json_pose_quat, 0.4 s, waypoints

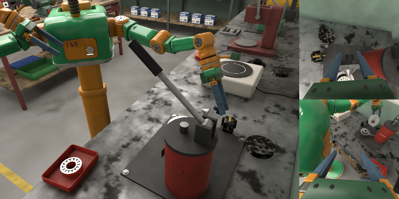R 221 -70 328, 6 74 -67, 100 -7 2, 80. L 539 446 183, 53 16 -83, 70 -63 33, 47. Camera 1079 91 637, -81 16 -56, 22 98 -3
{"right": {"position": [0.221, -0.070, 0.328], "rotation": [0.273, -0.664, -0.626, -0.305], "gripper": 0.080}, "left": {"position": [0.539, 0.446, 0.183], "rotation": [0.048, 0.856, 0.427, 0.287], "gripper": 0.047}}

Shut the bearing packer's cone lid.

{"right": {"rotation": [0.273, -0.663, -0.627, -0.305]}, "left": {"gripper": 0.019}}
